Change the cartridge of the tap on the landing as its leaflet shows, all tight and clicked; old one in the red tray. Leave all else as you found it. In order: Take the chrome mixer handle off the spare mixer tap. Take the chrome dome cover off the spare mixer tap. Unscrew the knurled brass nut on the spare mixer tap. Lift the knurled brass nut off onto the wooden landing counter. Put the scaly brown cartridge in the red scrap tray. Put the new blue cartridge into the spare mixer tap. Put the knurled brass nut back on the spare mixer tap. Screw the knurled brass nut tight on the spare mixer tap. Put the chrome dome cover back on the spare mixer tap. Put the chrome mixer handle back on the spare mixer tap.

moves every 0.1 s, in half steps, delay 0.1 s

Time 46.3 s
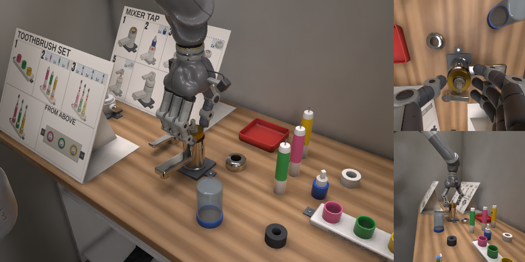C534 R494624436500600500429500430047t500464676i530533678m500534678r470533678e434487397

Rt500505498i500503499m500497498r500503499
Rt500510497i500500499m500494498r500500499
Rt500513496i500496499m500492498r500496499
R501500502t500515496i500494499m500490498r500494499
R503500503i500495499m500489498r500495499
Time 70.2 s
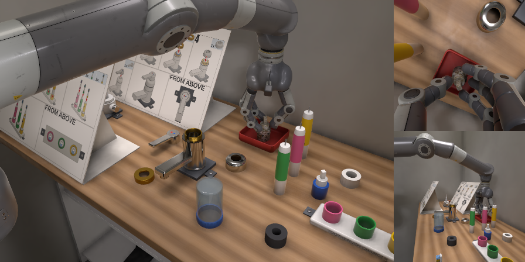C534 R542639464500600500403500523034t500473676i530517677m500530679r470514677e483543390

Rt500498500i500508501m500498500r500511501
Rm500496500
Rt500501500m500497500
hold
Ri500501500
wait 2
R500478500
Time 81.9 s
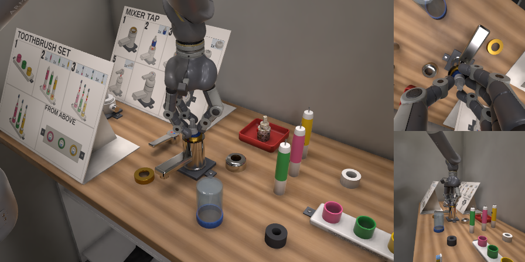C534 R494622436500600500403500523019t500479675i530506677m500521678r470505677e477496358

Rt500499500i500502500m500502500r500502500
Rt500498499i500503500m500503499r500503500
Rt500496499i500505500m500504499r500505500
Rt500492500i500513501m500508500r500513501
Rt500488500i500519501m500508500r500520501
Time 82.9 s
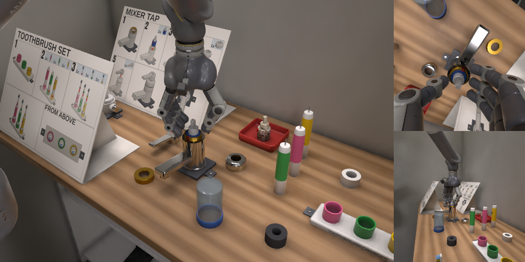C534 R494622437500600500403500523038t500468676i530528678m500529678r470528678e477496358

hold
R500468500t500492500i500509500m500509500r500509500
R496436498500496500500t500489500i500512500m500512500r500512500
R467434489500478500500t500490500i500510500
R438454480500460500500
R417482474500450500500
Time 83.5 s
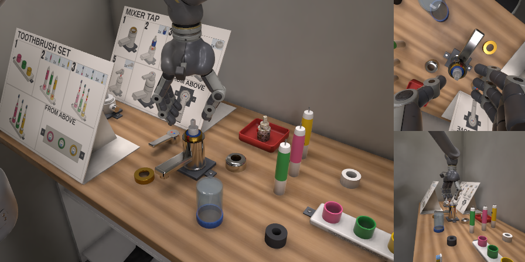C534 R491612435500600500401500516055t500460676i530539678m500539678r470538678e472490354

R407510469498446501500e485480479
R409536468498444501500e499496490
R421556473498444501500
R443578480498444501500
R467592489501446502500
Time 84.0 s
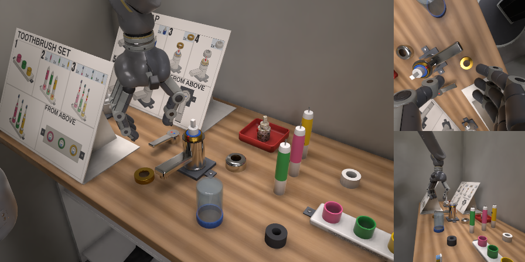C534 R468617427501600500406500465060t500458676i530541678m500541678r470540678e469485351

R486586496501452502500
R496572498500460500500
R500540500500478500500
R500512500
hold
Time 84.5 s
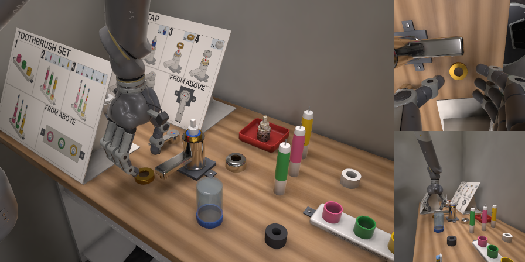C534 R463637426500600499428499431060t500458676i530541678m500541678r470540678e477496359

hold
hold
hold
R501498502
hold
hold
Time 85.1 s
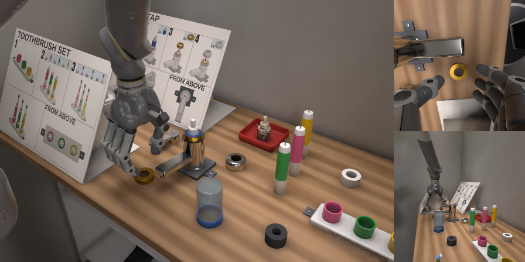C534 R464637426500600500428500431060t500458676i530541678m500541678r470540678e477496359

hold
R500524500e512520508
R500548503
R500552503
R500540500
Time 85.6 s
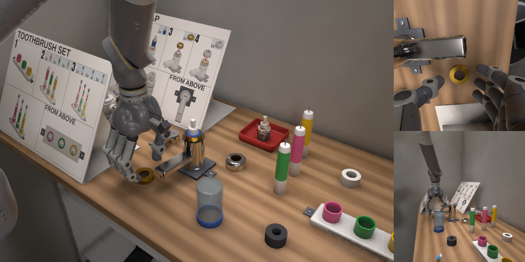C534 R464644427500600500428500431060t500458676i530541678m500541678r470540678e479500362

R499530498
R500522500
hold
R500502500
Rt500508500i500492500m500492500r500492500
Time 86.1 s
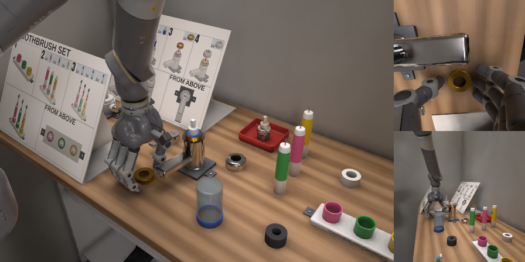C534 R464650426500600500428500431060t500458676i530541678m500541678r470540678e481505365

Rt500512500i500488500m500488500r500488500
Rt500512500i500488500m500488500r500488500
Ri500494500m500494500r500493500
Rt500503499i500501500m500499500r500502500
Rt500508497i500500499m500496498r500501499
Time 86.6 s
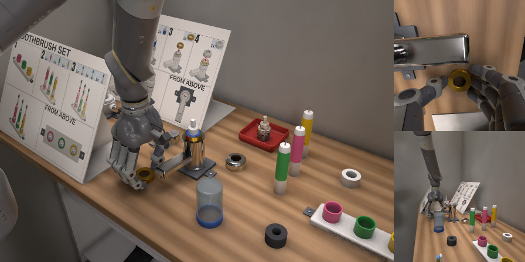C534 R464649427500600500428500431045t500465676i530529678m500533678r470529678e480504365

Rt500513496i500498499m500493498r500498499
Rt500512496i500497499
Rt500513497i500495499m500489498r500495499
Rm500487498r500496499
Rr500496499
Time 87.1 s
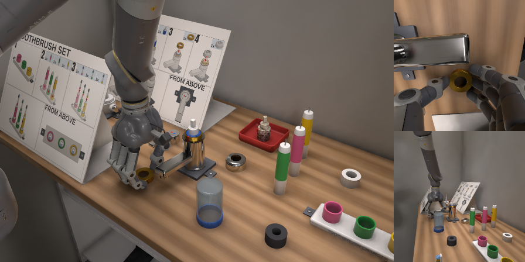C534 R464650426500600500428500431043t500469675i530526677m500535678r470526677e481505365

Rt500512497i500498500m500486498
hold
R499490498
R499468498
R500452500i500498500m500483496r500499500
R499448498
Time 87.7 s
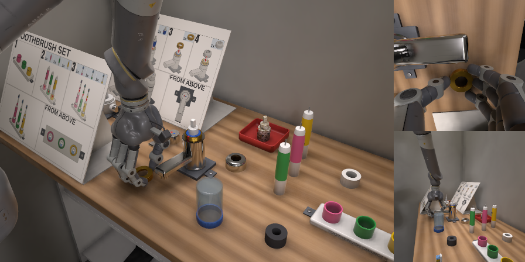C534 R464647427500600500428500431043t500470675i530523676m500536679r470523676e480502364

R498460501e493480480
R500482500
hold
hold
hold
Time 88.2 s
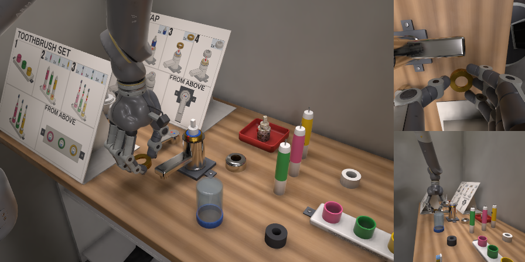C534 R464638426500600500428500431043t500470675i530522676m500536679r470523676e478498360

R500470500t500511497m500481496r500499500
R504438502
R514418504
R526414509
R548422516e488480465
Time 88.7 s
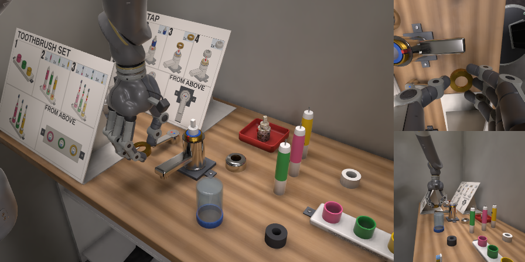C534 R465627427500600500428500431043t500470675i530522676m500536679r470522676e474491355

R566434522e502496475
R580450526
R586462529500498500500
R583476529
R575490525
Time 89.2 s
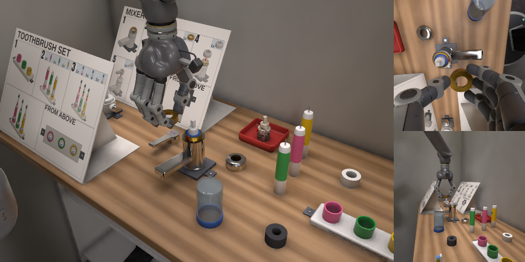C534 R483610433500600500428500430043t500470675i530522676m500536679r470522676e474490349

R551508517
R529522509
R511516504
hold
hold
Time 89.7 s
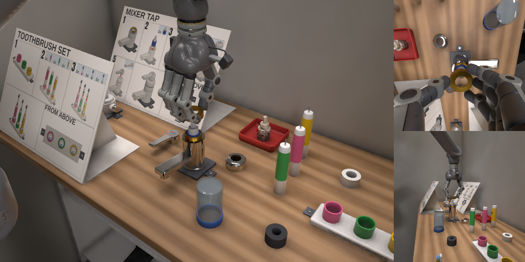C534 R495612437500600500428500430043t500470675i530522676m500536679r470522676e478495352

hold
hold
R498514501
R497526500
R499530498
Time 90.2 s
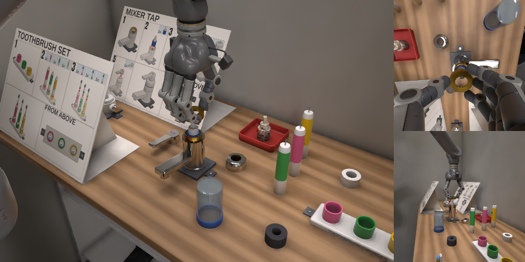C534 R495613437500600500428500430043t500470675i530522676m500536679r470522676e478496353

R500528500
R500522500
R500516500
R497514500e508512501
R497514500
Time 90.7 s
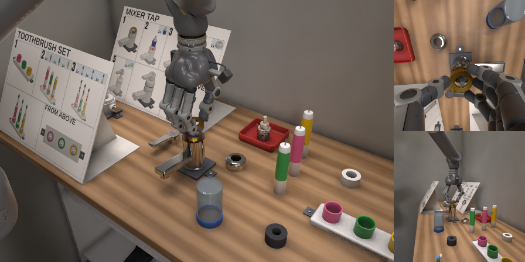C534 R495620437500600500428500430043t500470675i530522676m500536679r470522676e480499354

R500514500
R500512500
R500512500
R500512500
hold
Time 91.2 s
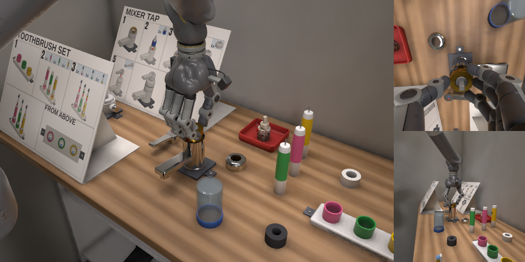C534 R495624437500600500428500430043t500470675i530522676m500536679r470522676e482501355

Rt500511498i500499500m500480495
R500502500
hold
R500502500500508500500
R502502499500542500500
R503502497500580500500
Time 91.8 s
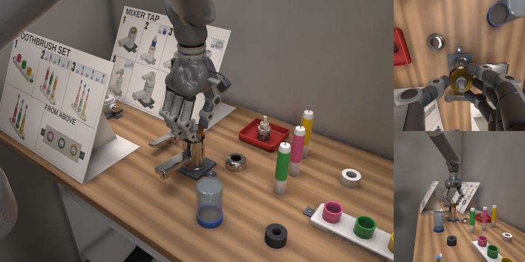C534 R495624437500600500424500435043t500470676i530521676m500536679r470522676e482502355

R503502497500596500500e489488509
R503504497500598500500
R502502496500598500500
R502502496499600498500e484484512
R499504496499600498500
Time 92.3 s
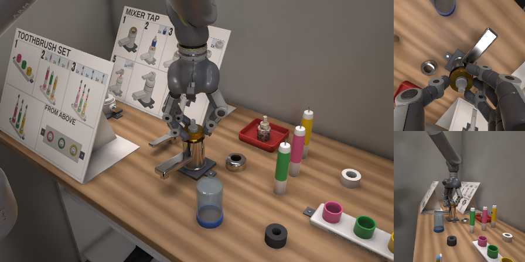C534 R495624436500600500402500520043t500470676i530521676m500536679r470522676e478498358

R499502496500598500500
R499502496500600500500
R497504497500602500500e482486516
R497502497500602500500
R496502498500604500500
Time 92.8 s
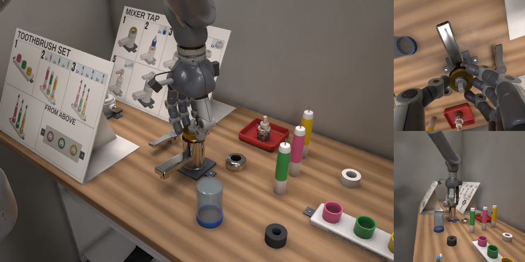C534 R495625435500600500461500592043t500470676i530521676m500536679r470522676e473493362

R496502498500604500500
R494502500500604500500e479488521
R496504501500604500500
R496504501498602501500
R496502501498602501500
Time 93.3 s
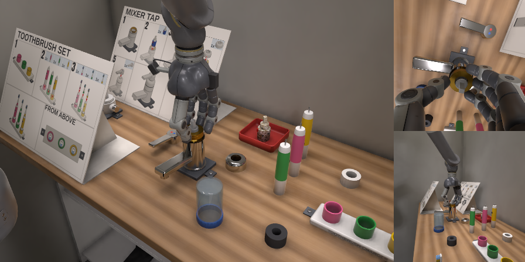C534 R494625435500600500556500583043t500470676i530521676m500536679r470522676e467489367

R497502503500602500500
R497502503500604500500e478494524
R498502504500602500500
R498504504500602500500
R498502504500602500500
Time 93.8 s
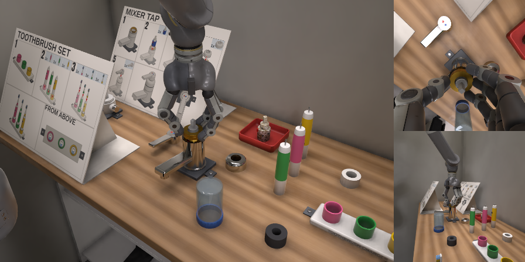C534 R493625436500600500600500499043t500470676i530521676m500536679r470522676e460486374

R500502506500604500500
R501504504500604500500e480500525
R501502504500604500500
R503502503500602500500
R503502503500574500500
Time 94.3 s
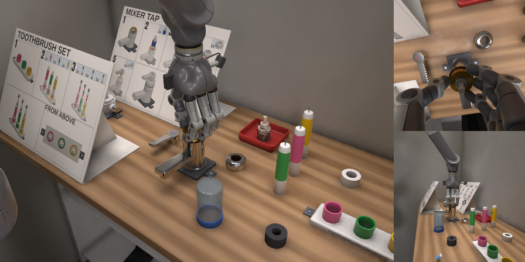C534 R494625437500600500553500415043t500470676i530521676m500536679r470522676e452485381

R501502502500534500500
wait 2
Rt500508498m500486497
Rt500502499m500496499
Rt500499500i500501500m500501500r500501500
Rt500498500i500503500m500502500r500503500
Rt500497500i500504500m500503500r500504500
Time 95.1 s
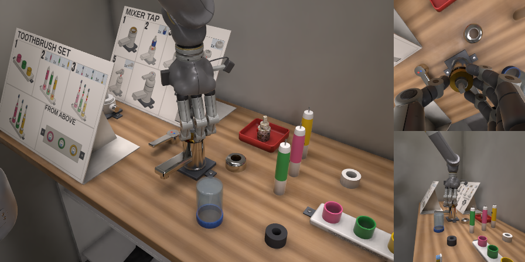C534 R494625437500600500531500405045t500469676i530521676m500537679r470522676e450485384

Rt500495500i500506500m500504500r500506500
Rt500491500i500513501m500507499r500512501
R498500501t500493500i500513502m500504500r500512502
Ri500510501m500499500
Rm500495500
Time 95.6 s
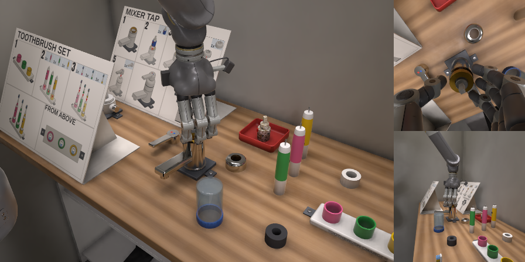C534 R494625437500600500531500405059t500461676i530533677m500544678r470534677e450485384

R502500499i500502500r500502500
R503504495
R503506492500490500500r500501500
R502504493500452500500
R500500497500414500500
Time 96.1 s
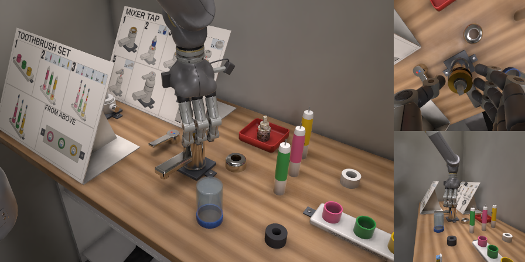C534 R494626436500600500534500406056t500460676i530538678m500539678r470538678e450485384

R500500500500398500500e531504471
R500500500500396500500
R500500500501398502500
R500500500501398502500
R500500500500398500500
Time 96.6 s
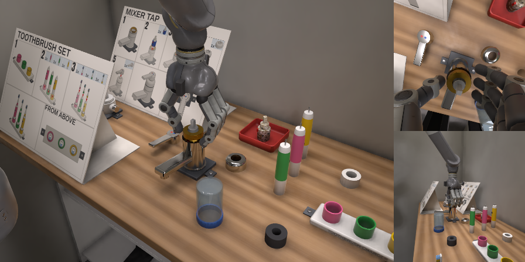C534 R494626436500600500596500471056t500460676i530538678m500539678r470538678e457486377

R500500500500398500500e529510475
R500500500500398500500
R500500500500398500500
R498500501500398500500
R498500501500398500500e527514477
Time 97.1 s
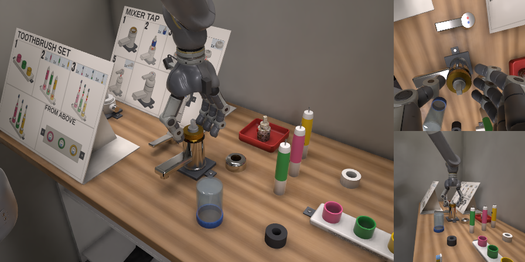C534 R494626436500600500577500564056t500460676i530538678m500539678r470538678e465489371

R500500500500398500500
R502500499500398500500
R500500500500398500500
R498500501500398500500
R500500500499398498500e524518482
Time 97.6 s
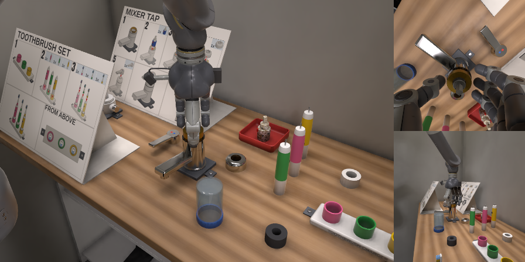C534 R494626436500600501489499599056t500460676i530538678m500539678r470538678e471492365

R500500500499398498500
R499500498498398501500
R500500500500398500500
R500500500500400500500
R500500500500402500500e520518483
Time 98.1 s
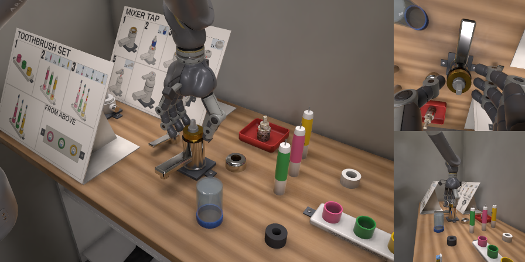C534 R494626436500600500411500545056t500460676i530538678m500539678r470538678e477496360

R500500500500402500500
R500502500500402500500
R500500500500404500500
R500500500500406500500t500503500i500498500m500497500r500498500e514516485
R500500500500436500500t500511500i500489500m500489500r500490500
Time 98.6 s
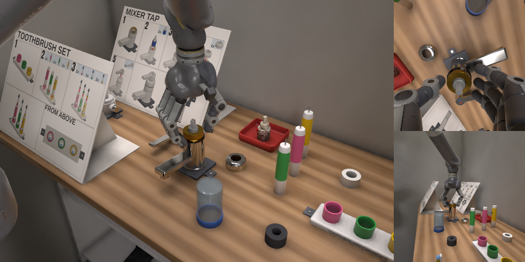C534 R494626436500600500411500454056t500460676i530538678m500539678r470538678e481501356

R500500500500476500500t500512500i500488500m500487500r500488500
Rt500511500i500489500m500489500r500489500
Rt500503499i500502500m500498499r500502500
Rt500508496i500502499m500495497r500503499
Rt500513495i500500499m500492497r500500499
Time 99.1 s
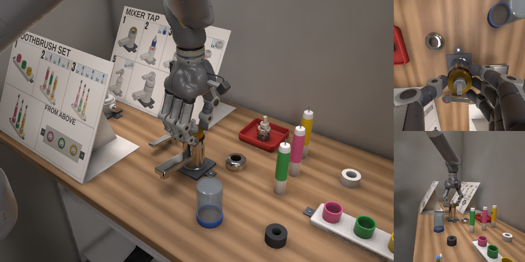C534 R494626436500600500428500430044t500466677i530527678m500533680r470527678e482502355

R501500502i500498499
R503498503t500515496i500495499m500489498r500495499
Rm500487497
R501498502m500486497
Ri500498500m500484497r500498500
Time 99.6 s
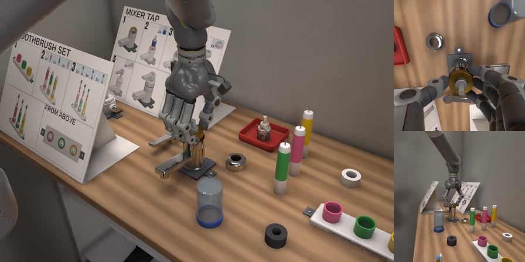C534 R495626437500600500428500431043t500469675i530525677m500536679r470526676e483503355

Rt500512497r500498500
R500498500502502499500
R502500499502534499500
R500500497500574500500t500512497i500499500m500482496r500499500
R500498497500594500500e488486508
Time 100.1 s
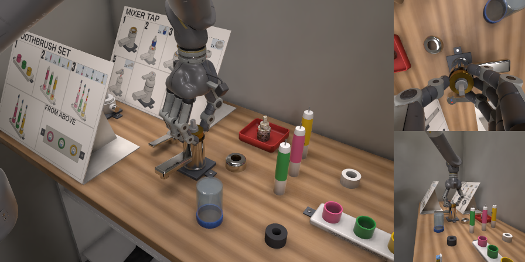C534 R495626437500600500416500445043t500470675i530523676m500536679r470523676e482502356

R500500497500598500500
R500500497500598500500
R500500497499596498500e485484510
R497500497499596498500
R497500497502598499500
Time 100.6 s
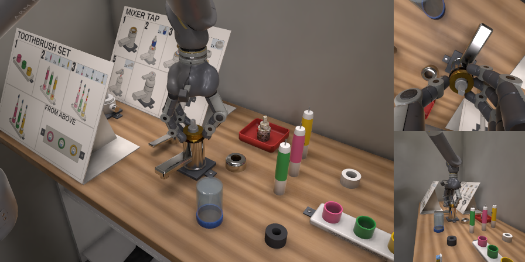C534 R495626436500600500406500535043t500470676i530522676m500536679r470523676e479498358

R497500497500600500500
R497500500500600500500e482484516
R497500500499602498500
R497498500499602498500
R497500500500604500500
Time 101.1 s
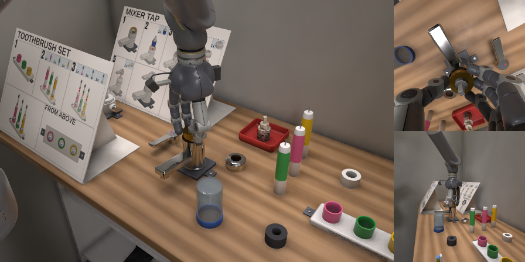C534 R494626435500600500476500597043t500470676i530522676m500536679r470523676e473493363

R497500500500604500500e480488517
R497500503500602500500
R497500503500602500500
R497500503500602500500
R498500504500602500500
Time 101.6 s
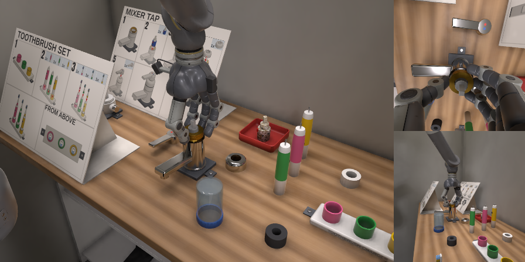C534 R494626436500600500568500573043t500469676i530522676m500536679r470523676e466489369

R500500503500602500500e477492522
R500500503500602500500
R500500503500604500500
R501500504500602500500
R503500503500602500500
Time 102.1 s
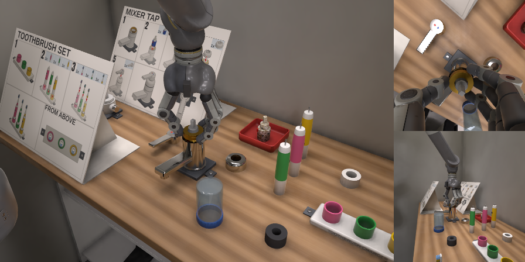C534 R493626436500600500598500483043t500469676i530522676m500536679r470522676e459487376

R503500503500602500500e480498520
R503500503500604500500
R503500500501604502500
R501500502500582500500
R501500502500540500500
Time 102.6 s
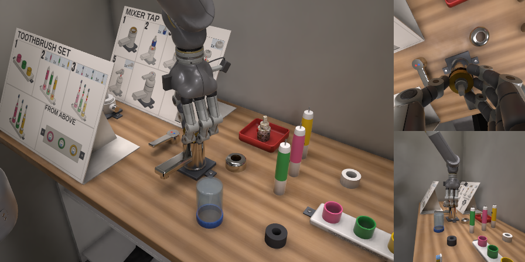C534 R494626437500600500541500409043t500469676i530522676m500536679r470522676e452486382

R500500500500510500500
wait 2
Rt500507498m500490498
Rt500501500m500499500
Rt500499500i500501500m500501500r500501500
Rt500497500i500503500m500502500r500503500
Rt500496500i500505500m500503500r500505500
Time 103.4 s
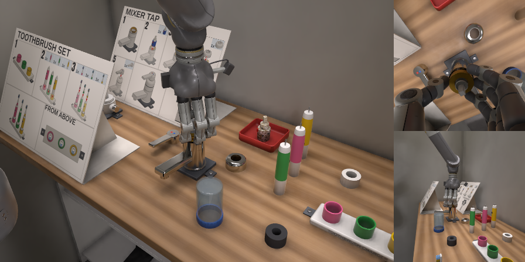C534 R494626437500600500531500405045t500468676i530522676m500537679r470523676e450486384

Rt500493500i500511501m500506500r500510501
Rt500493500i500512501m500505499r500512501
Ri500510501m500501499r500510501
Rm500497500r500506501
Ri500503501m500496500
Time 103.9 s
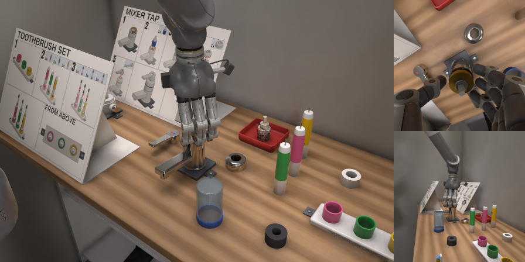C534 R494626437500600500531500405058t500461676i530535677m500543678r470535677e451486384

R502500499
R503500495r500501500
R502500493500480500500
R502498496500438500500
R500498500500408500500
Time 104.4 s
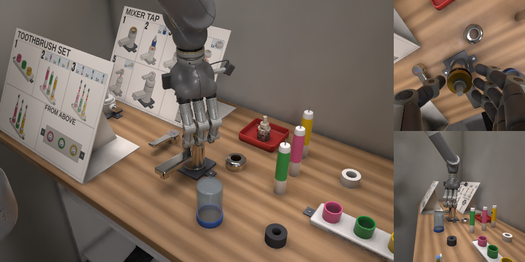C534 R494626436500600500537500407056t500460676i530538678m500539678r470538678e451486383

R500500500500398500500e532504473
R500500500500398500500
R500500500500398500500
R500500500500398500500
R500500500501398502500
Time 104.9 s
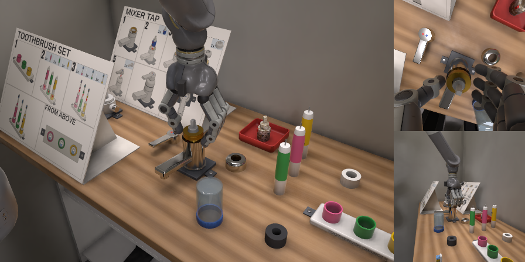C534 R494626436501600500597499476056t500460676i530538678m500539678r470538678e458487377

R500500500500398503500e532512473
R500500500500398500500
R501500502500398500500
R498500501500398500500
R500500500500398500500e527514477
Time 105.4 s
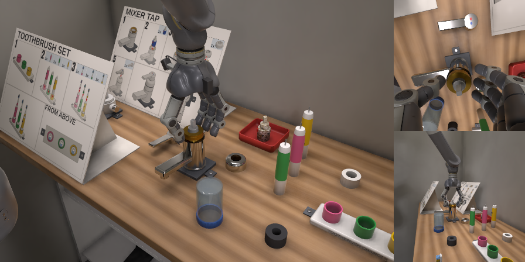C534 R494626436500600500573500568056t500460676i530538678m500539678r470538678e465489370

R500500500500398500500
R500500500500398500500
R500500500500398500500
R500500500500398500500e524518479
R500500500500398500500
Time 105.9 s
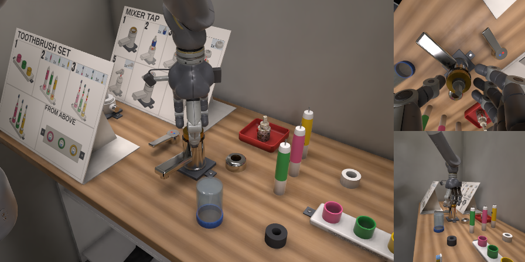C534 R494626436500600500483500599056t500460676i530538678m500539678r470538678e472493364

R499502498500398500500
R500500500500398500500
R500500500500398500500e520518483
R500500500499400498500
R500500500500402500500
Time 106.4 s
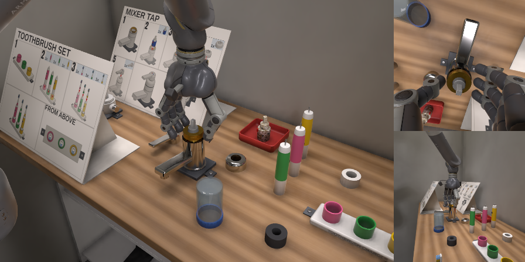C534 R494626436500600500408500540056t500460676i530538678m500539678r470538678e478497359

R499500498500402500500e518516484
R499500498500404500500
R500500500500404500500
R501500502500412500500t500505500i500494500m500494500r500495500
R500500500500448500500t500512500i500488500m500488500r500488500
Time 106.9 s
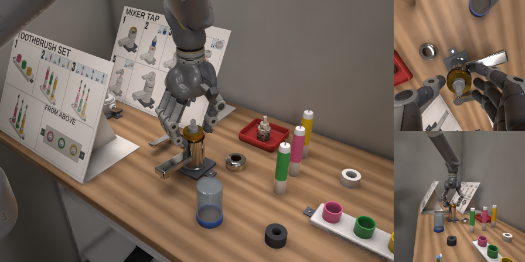C534 R494626436500600500414500449056t500460676i530538678m500539678r470538678e482501356

Rt500512500i500487500m500488500r500488500
Rt500501500i500500499m500500499r500501500
Rt500505498i500502499m500497498r500503499
R499502498500500500500t500510496i500500499m500494498r500500499
R500500500t500514495i500496499m500492498r500496499
